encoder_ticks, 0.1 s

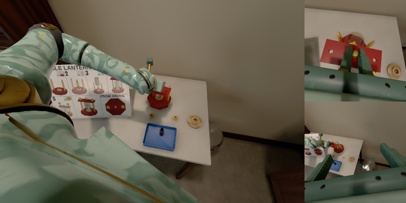R joints 86 67 -30 129 -106 92 -10, 375 -202 1448, 62 60 -50, 74 -67 11, 110. L joints 76 60 -108 119 41 -79 -58, 477 307 1001, 66 17 -74, 25 -97 0, 15. Torso joints 459. Base. Head 37 53. Camera 91 44 1487, 48 36 -80, 60 -80 0
3030,2806,1709,3521,838,3095,1931,110,2918,2726,815,3400,2518,1152,1385,15,459,0,0,2048,2464,2653

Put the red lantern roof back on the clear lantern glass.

3029,2807,1709,3521,839,3094,1930,110,2929,2730,817,3374,2512,1208,1334,1,459,0,0,2048,2463,2653
